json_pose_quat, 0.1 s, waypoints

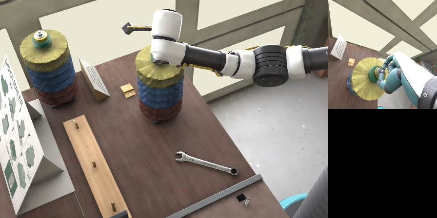R 476 -613 321, 0 0 -100, -42 -91 0, 5, tips 18 33 106, 19 61 109, 6 45 63, -10 42 56, -22 42 51. Base. Camera 865 201 1242, -26 -53 -81, -90 44 0
{"arm": {"position": [0.476, -0.613, 0.321], "rotation": [0.001, 0.977, -0.215, -0.001], "gripper": 0.005, "thumb": [0.018, 0.033, 0.106], "index": [0.019, 0.061, 0.109], "middle": [0.006, 0.045, 0.063], "ring": [-0.010, 0.042, 0.056], "little": [-0.022, 0.042, 0.051]}, "base": [0.000, 0.000, 0.000]}

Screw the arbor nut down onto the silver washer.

{"arm": {"position": [0.476, -0.612, 0.320], "rotation": [0.001, 0.985, -0.172, 0.002], "gripper": 0.006, "thumb": [0.018, 0.031, 0.106], "index": [0.020, 0.062, 0.109], "middle": [0.006, 0.044, 0.063], "ring": [-0.010, 0.041, 0.057], "little": [-0.021, 0.040, 0.052]}}
